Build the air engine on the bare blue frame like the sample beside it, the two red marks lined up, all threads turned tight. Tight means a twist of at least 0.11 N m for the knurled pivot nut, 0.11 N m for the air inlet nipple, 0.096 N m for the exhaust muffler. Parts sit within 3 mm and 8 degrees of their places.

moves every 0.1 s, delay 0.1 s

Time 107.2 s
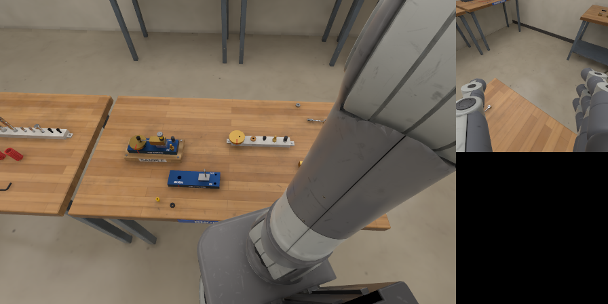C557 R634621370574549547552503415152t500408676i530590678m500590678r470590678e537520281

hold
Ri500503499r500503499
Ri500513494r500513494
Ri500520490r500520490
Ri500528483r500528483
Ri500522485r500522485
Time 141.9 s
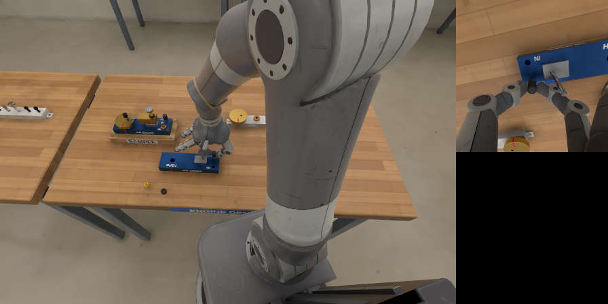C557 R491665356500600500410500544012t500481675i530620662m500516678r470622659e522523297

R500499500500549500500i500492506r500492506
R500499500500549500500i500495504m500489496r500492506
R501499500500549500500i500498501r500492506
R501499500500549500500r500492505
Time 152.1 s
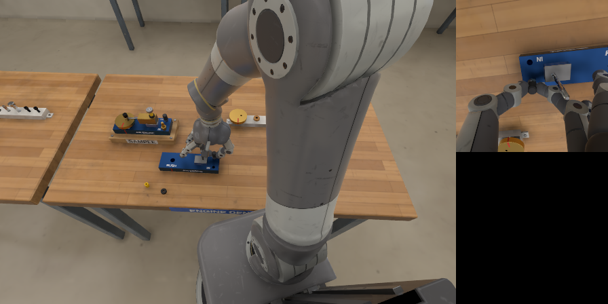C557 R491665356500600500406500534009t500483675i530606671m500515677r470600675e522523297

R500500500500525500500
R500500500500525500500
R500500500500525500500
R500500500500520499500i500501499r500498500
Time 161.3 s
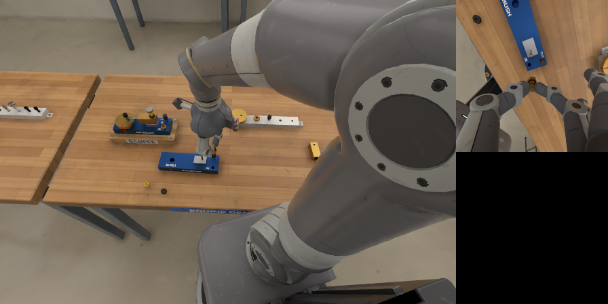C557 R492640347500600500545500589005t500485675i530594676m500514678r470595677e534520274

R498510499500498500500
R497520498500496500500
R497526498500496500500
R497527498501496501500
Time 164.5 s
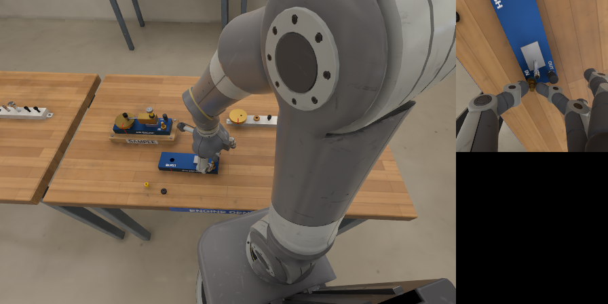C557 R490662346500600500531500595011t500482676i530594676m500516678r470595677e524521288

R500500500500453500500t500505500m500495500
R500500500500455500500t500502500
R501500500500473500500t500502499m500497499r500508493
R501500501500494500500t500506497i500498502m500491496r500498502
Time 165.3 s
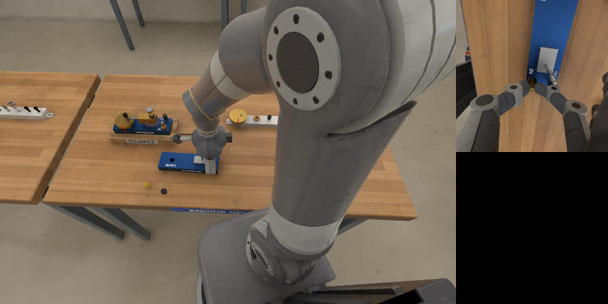C557 R490662346500600500526500597005t500485676i530614665m500513678r470615664e524521288

R500499500500547500500t500511496i500492505r500492505
R500499500500547500500i500492505r500492505
R500500500500546500500i500492505r500492505
R500500500500546500500i500492505r500492504
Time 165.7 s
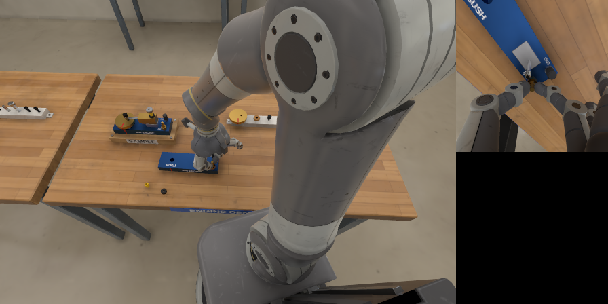C557 R490663346500600500578500563005t500485676i530606670m500513678r470606670e524521288

R501500500500547500500i500492504r500492504
R501500500500546500500i500492504r500493504
R500500500501537500500
R500500500501519500500i500496502r500495503
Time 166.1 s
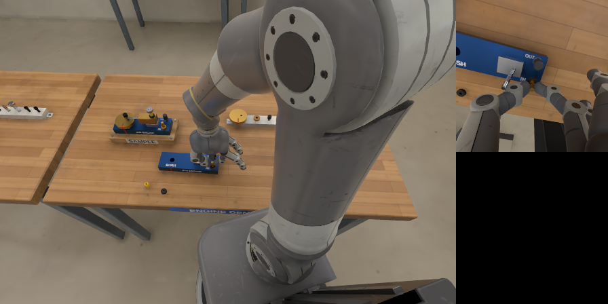C557 R490663346500600500600500498005t500485676i530596675m500513678r470598675e524521288

hold
hold
R501500500499498500500t500508497m500487495
R500500500500495500500t500503499m500495498r500501500
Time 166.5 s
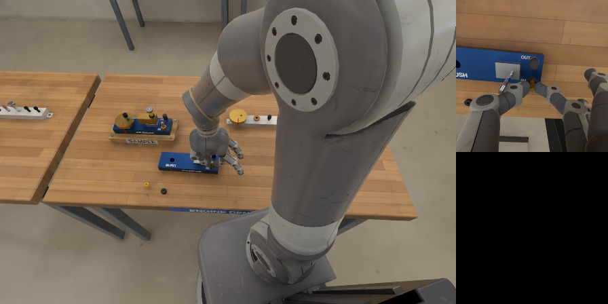C557 R490663346500600500600500498005t500485676i530595676m500513678r470595676e524521288

R500500500500479500500t500499500i500501500m500501500
R501500500500461500500t500498500m500502500
R500500501500454500500t500497500m500502500
R500500500500454500500
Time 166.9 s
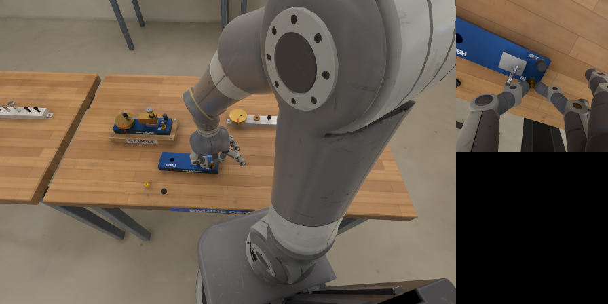C557 R490662346500600500585500553011t500482676i530596676m500516678r470596676e524521288

R500500500500454500500i500499500
R500500500500454500500i500508496r500508496
R500500500500453500500i500517491r500516491
R500500500500453500500t500502500i500528481m500499500r500527481
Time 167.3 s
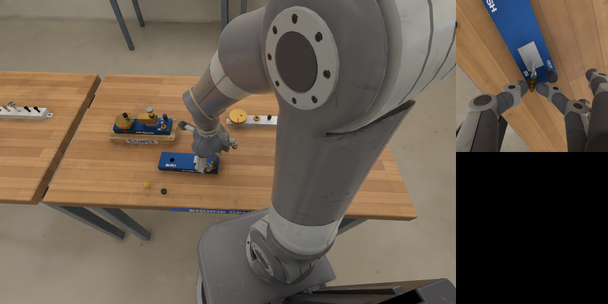C557 R490663346500600500537500593012t500481676i530604672m500516678r470603673e524521288

R500499500500454500500t500506500m500495500
R500499500500454500500
R500500500500465500500t500501500m500495500r500505496
R500500500500485500500t500503498i500505496m500495498r500501500
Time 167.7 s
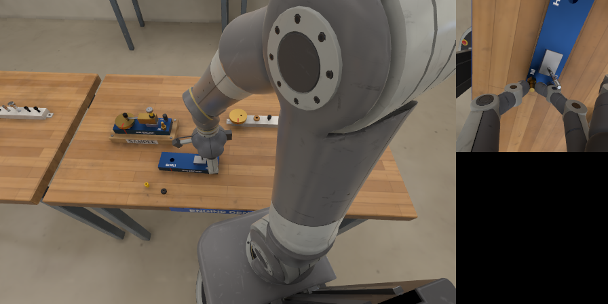C557 R490662346500600500473500596007t500484677i530620661m500514679r470624657e525521288

R501500501500509500500t500507496i500502499m500489495r500496504
R501501500500531500500t500512495i500496503m500484492r500493506
R500500500500543500500i500491507r500493506
R500500500500547500500i500491507m500484493r500492506
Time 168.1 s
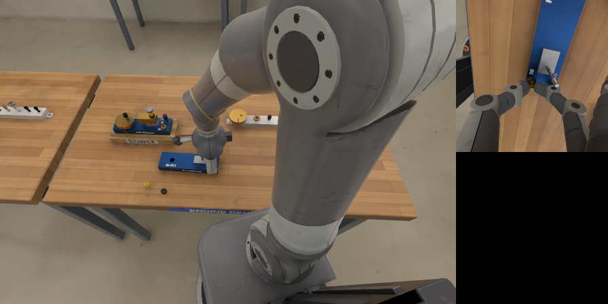C557 R490663346500600500510500600005t500484676i530615665m500513678r470619662e525521288

R500500500500547500500i500495504r500492506
R500500500500546500500i500498501r500492506
R500500500500546500500i500499501r500492505
R501500500500546500500r500492505
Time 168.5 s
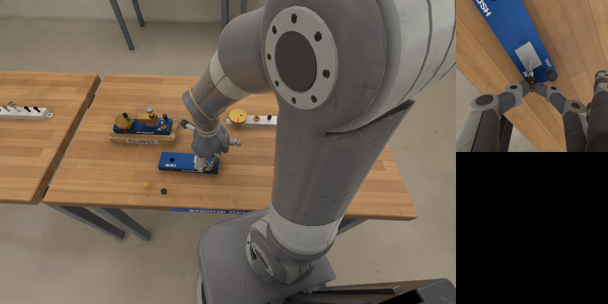C557 R490663346500600500579500561005t500485676i530609670m500513678r470608670e524521288

R500500500500547500500i500496502r500493504
R500500500500547500500i500498501r500493504
R500500500500543500500t500508497m500488495r500496502
R500500499500525500500t500503499i500503499m500496499r500501499
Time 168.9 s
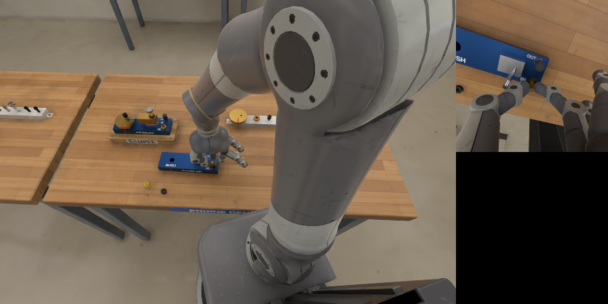C557 R490663346500600500600500504005t500485676i530606671m500513678r470602673e524521288

R500500500500503500500t500499500m500501500r500504498
R500500500500480500500t500498500m500502500
R500500500500462500500t500497500m500502500
R500500500500454500500
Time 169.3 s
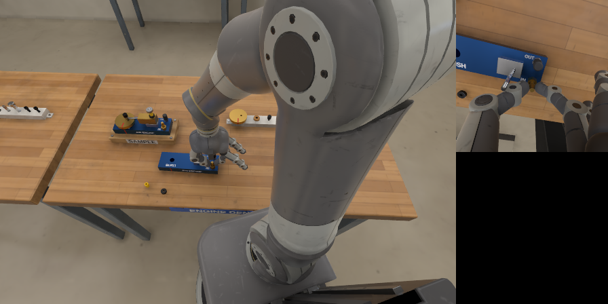C557 R490663346500600500596500528010t500482676i530609670m500516678r470606671e524521288

R500500500500453500500
R500500500500454500500i500506496m500501500r500507495
R500500500500454500500i500511492r500512491
R501499500500453500500r500513490
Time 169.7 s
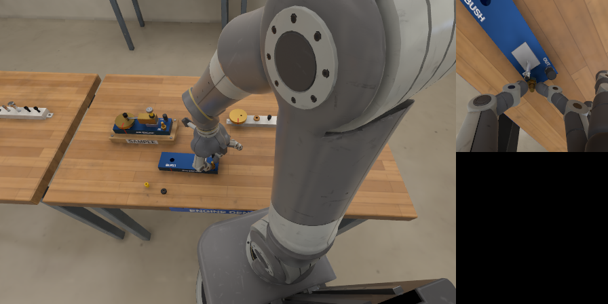C557 R490663346500600500553500585012t500481676i530614666m500517679r470611667e524521288

R500499500500453500500t500502500i500510491m500498500r500514489
R500500500500454500500t500506500i500507493m500494500
R500500500500454500500
R500500500499465500500t500501500m500494500
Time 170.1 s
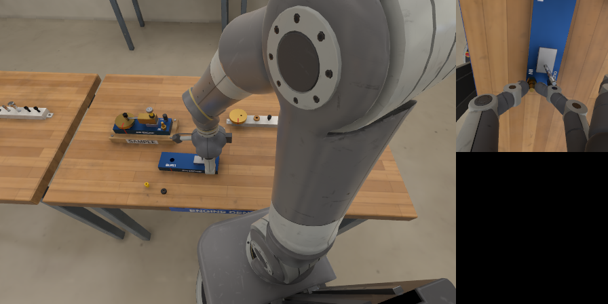C557 R490662346500600500484500599007t500484677i530619662m500514679r470624657e525521288

Rt500504498i500505496m500493497r500499501
R500501500500509500500t500508496i500501499m500487493r500493506
R501501500500531500500t500512495i500497503m500483491
R501500500500543500500t500511495i500493506r500492506
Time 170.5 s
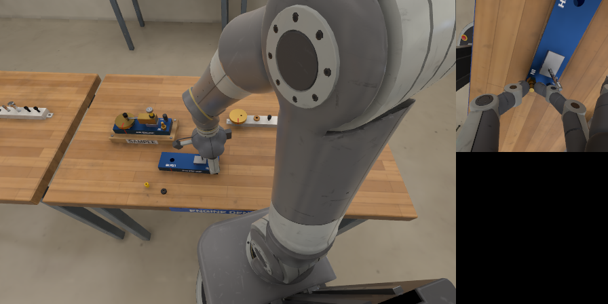C557 R490663346500600500501500600005t500484676i530617663m500513678r470619662e524521288

R500500500500546500500i500493505m500483493r500492506
R500499500500546500500t500511496i500493505r500492506
R500499500500547500500i500496503r500492505
R500500500500547500500i500499500r500492505
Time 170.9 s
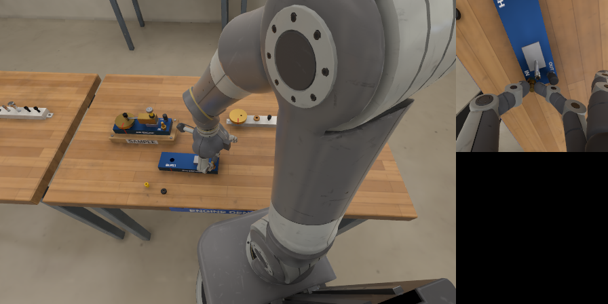C557 R490663346500600500560500580005t500485676i530607671m500513678r470611668e524521288

R500500500500546500500r500492505
R500500500500546500500r500492505
R500500500500547499500i500495503r500492505
R500500499500543499500i500493504r500494503
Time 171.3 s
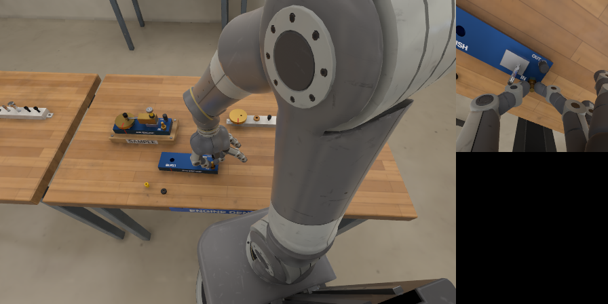C557 R490663346500600500599500512005t500485676i530605671m500513678r470600674e524521288

R500500500501526500500
R501500500501509500500
R500500500500501500500i500496502r500498501
R500500500
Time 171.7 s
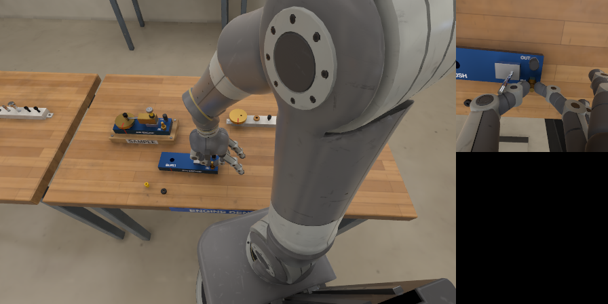C557 R490663346500600500600500497005t500485676i530600674m500513678r470597675e524521288

hold
Rt500508497m500487495r500499500
R500500500500499500500t500503499i500501500m500495498r500500499
R500500500500495500500t500499500i500501499m500501500r500501499
R500500500500479500500t500498500m500502500
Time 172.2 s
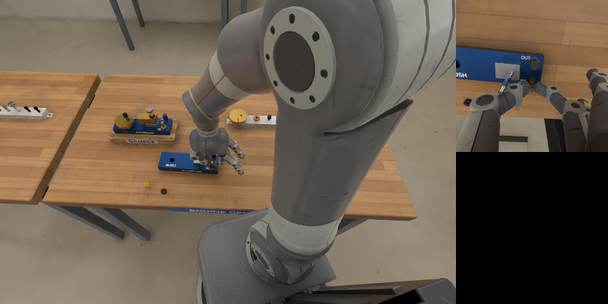C557 R490663346500600500600500499006t500484676i530599675m500514679r470595676e524521288

R501500500500462500500t500497500m500503500r500501500
R501500500500454500500t500497500i500501500
R500500499500453500500
R500500500500453500500
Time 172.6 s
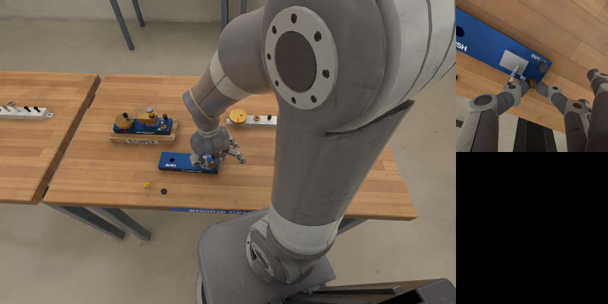C557 R490663346500600500584500554012t500481676i530600674m500517679r470597675e524521288

R500500500500453500500i500511493r500513493
R500500500500454500500i500517488m500500499r500519489
R500499500500454500500t500502499i500519487m500497499r500525483
R500499500499453500500t500506500i500516488m500494500
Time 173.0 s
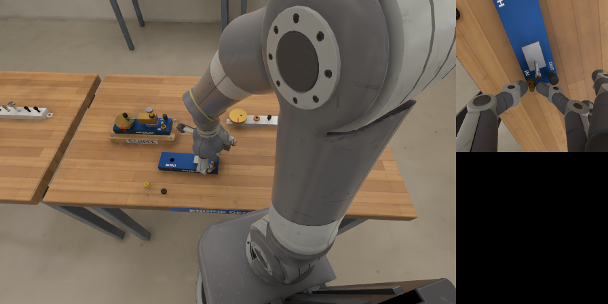C557 R490663346500600500519500598013t500481676i530615665m500517678r470615665e525521288

R500500500499453500500i500510492m500495500
R500501500500465500500t500505500m500499500r500504496
R500500500t500502499m500495498r500501499
R500500500500509500500t500505497i500496504m500488495r500496504
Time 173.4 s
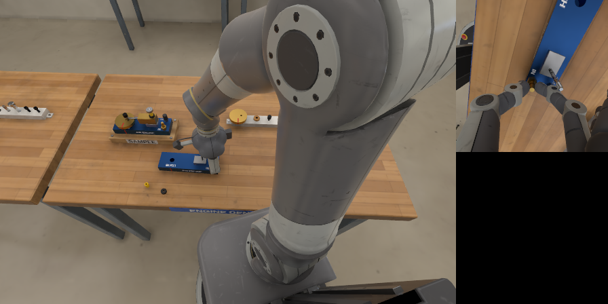C557 R490663346500600500470500595008t500484677i530624657m500515679r470624657e525521288

R500500501500531500500t500509495i500493506m500482492r500493506
R500500501500543500500t500510495i500493506r500493506
R500500500500547500500t500511496i500492506m500483493r500492506
R500500500500547500500i500492506r500492506
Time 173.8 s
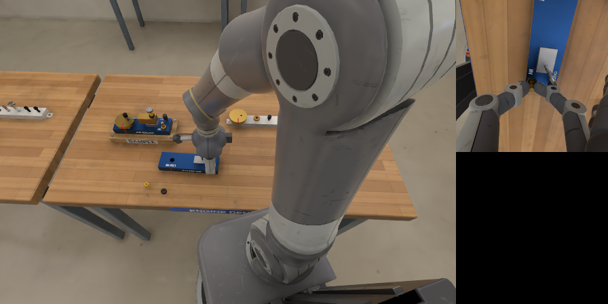C557 R490663346500600500518500598005t500484676i530618663m500513678r470618663e524521288

R500500500500546500500i500492506r500492506
R500500500500547500500i500492505r500492505
R500500500500547500500i500492505r500492505
R500500500500546500500i500493504
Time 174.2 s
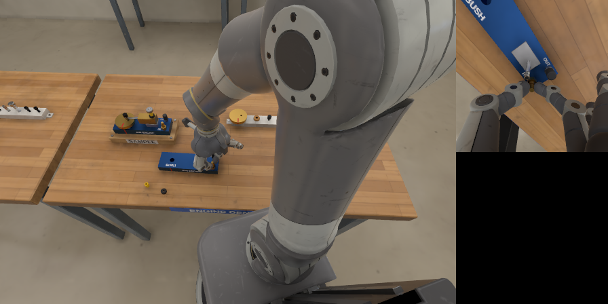C557 R490663346500600500584500554005t500485676i530607670m500513678r470606671e524521288

R500500500500546500500i500493504r500494503
R500500500500543500500t500508497i500496502m500487495r500496502
R500500500500526500500t500503499i500501499m500496498r500501500
R500500500500504500500t500499500i500504498m500501500r500504498
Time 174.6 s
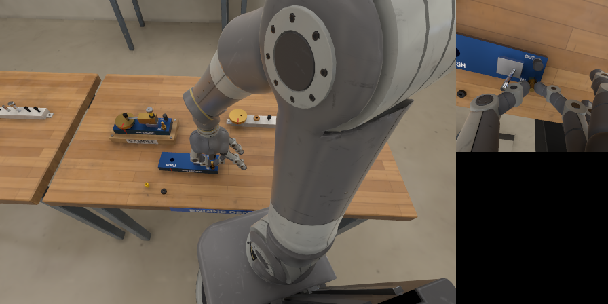C557 R490663346500600500600500498006t500484676i530601673m500514678r470602673e524521288

R500500500500480500500t500498500m500502500
R500500500500461500500t500497500m500502500
R500500500500454500500
R501500500500453500500m500501500
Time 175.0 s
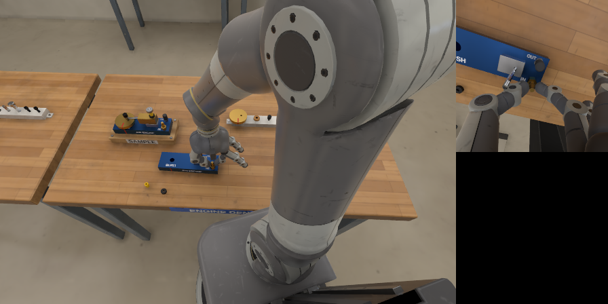C557 R490663346500600500589500545011t500482676i530606671m500516679r470605672e524521288

R501500500500453500500i500505497m500501500r500505497
R500500500500453500500i500512492r500512492
R500500500500454500500i500512491r500513491
R500500500500454500500t500501500i500514489m500498500r500515488
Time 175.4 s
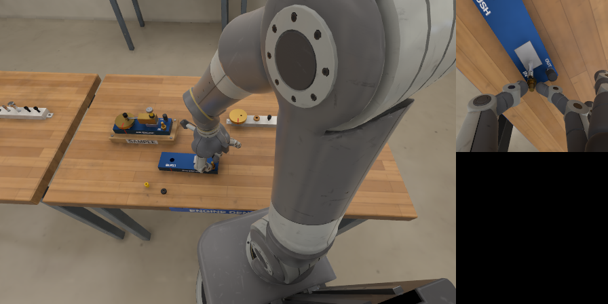C557 R490663346500600500537500593013t500481676i530616665m500517679r470615665e524521288

R500499500500453500500t500505500i500509492m500494500
R500499500500453500500m500494500
R500500500500465500500t500505500m500497500
R500500500500485500500t500503498i500503497m500494497r500501499
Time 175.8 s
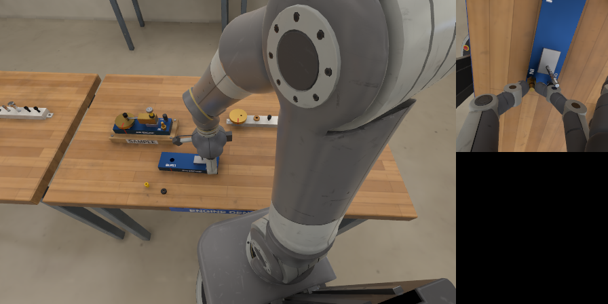C557 R490663346500600500476500597007t500483676i530621660m500514679r470624658e525521288

R500501500500509500500t500506497i500500499m500488495r500498502
R500501500500531500500t500510495i500496503m500482491r500493506
R500500500500543500500i500493505r500490508
R500500500500547500500t500510496i500494504m500483492r500490508
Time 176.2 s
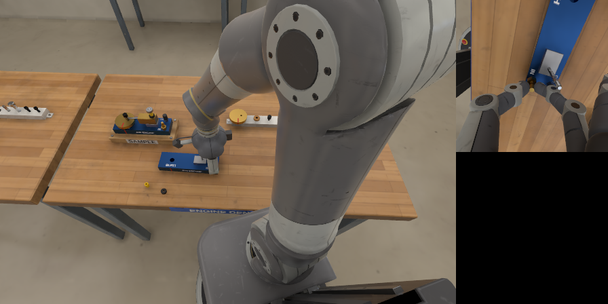C557 R490663346500600500500500600005t500484676i530615665m500513678r470620661e525521288

R500500500500547500500t500510496i500496503r500492506
R500500500500547500500r500493505
R500500500500547500500i500501499r500496503
R500500500500546500500
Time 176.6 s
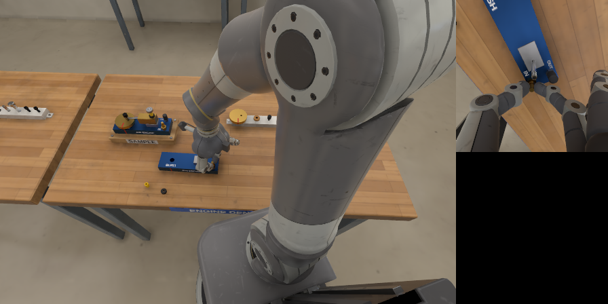C557 R490663346500600500573500568005t500484676i530608670m500513678r470609670e524521289

R500500500500546500500
R500500500500547500500
R500500500500543500500
R500500500500526500500
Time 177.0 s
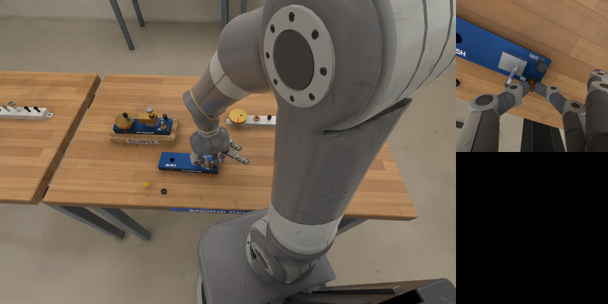C557 R490663346500600500600500505005t500484676i530603673m500513678r470609670e524521288

R500499500500509500500
hold
R500500500
Rt500508497i500504498m500487495
R500500500500499500500t500503499i500501499m500496498
